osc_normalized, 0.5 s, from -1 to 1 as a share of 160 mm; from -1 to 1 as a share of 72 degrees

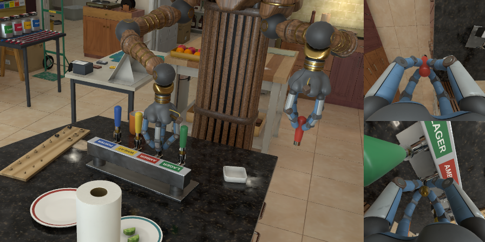R 796 29 139, 1 0 -100, 30 -96 0, 25, tips 0 -22 179, 22 0 178, 0 23 178, -23 0 178. L 796 528 360, 0 0 -100, 74 -68 0, 22, tips 0 22 178, 21 1 179, 0 -20 178, -21 0 178. Base. Camera 2074 653 860, -85 -36 -40, -42 90 8

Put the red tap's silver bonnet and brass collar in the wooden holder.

[0.002, -0.002, 0.008, -0.004, 0.005, 0.721, 0.89, 0.000, 0.000, 0.000, 0.000, 0.000, 0.000, 0.000, 0.000, 0.000, 0.000, 0.000, 0.000, -0.002, 0.001, 0.001, 0.000, 0.000, 0.000, 0.93, 0.000, 0.000, 0.000, 0.000, 0.000, 0.000, 0.000, 0.000, 0.000, 0.000, 0.000, 0.000, 0.000, 0.000, 0.000]
